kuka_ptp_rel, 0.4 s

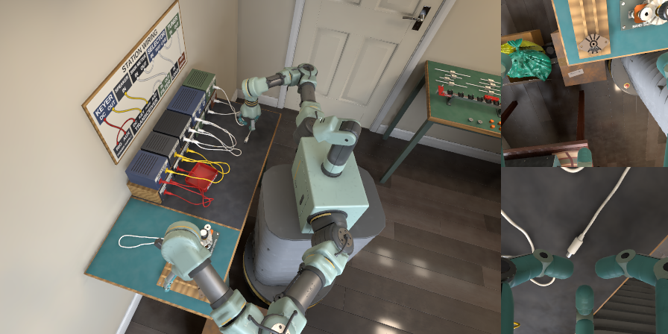R joints 108 103 -103 133 130 -118 -90, 250 -465 98, 0 0 -100, -94 33 0, 24, tips 0 -20 133, 17 10 133, -17 10 132. L joints 120 49 -93 97 -118 135 -89, 458 281 310, 0 0 -100, 0 -100 0, 142, tips 0 82 147, 71 -41 147, -71 -41 147. Torso joints 265. Base. Camera 353 513 1190, -7 -56 -83, -100 5 5

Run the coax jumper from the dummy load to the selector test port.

R: PTP_REL {A1 -1.82, A2 -0.20, A3 -9.29, A4 -0.44, A5 -13.14, A6 11.98, A7 -3.92}
R: GRIP(24.3)
